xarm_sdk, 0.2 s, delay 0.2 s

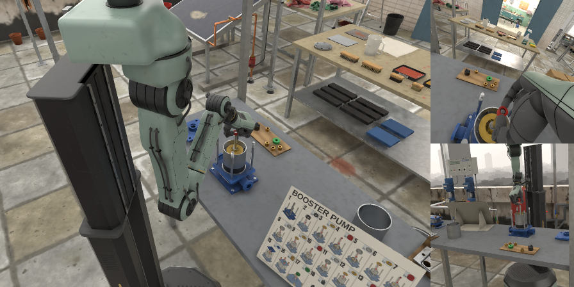R 262 390 245, -15 22 -96, 89 45 -4, 7, tips 22 37 129, 24 72 130, 8 53 79, -13 51 70. Base. Camera 238 -606 1049, -5 76 -65, 100 6 0
arm.set_servo_cartesian([262.5, 390.4, 245.0, -177.7, -15.2, 115.9])
arm.set_gripper_position(52)
arm.move_thumb(22.0, 36.7, 128.9)
arm.move_index(23.9, 72.4, 130.5)
arm.move_middle(8.4, 53.2, 79.1)
arm.move_ring(-13.3, 50.9, 70.5)
base.move(0.0, 0.0, 0.0)

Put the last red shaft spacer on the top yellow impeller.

arm.set_servo_cartesian([261.3, 391.1, 187.1, -177.7, -15.2, 115.9])
arm.set_gripper_position(0)
arm.move_thumb(23.0, 41.9, 126.9)
arm.move_index(24.9, 67.3, 128.5)
arm.move_middle(8.4, 53.2, 77.1)
arm.move_ring(-13.3, 50.9, 68.5)
base.move(0.2, 0.0, 0.0)
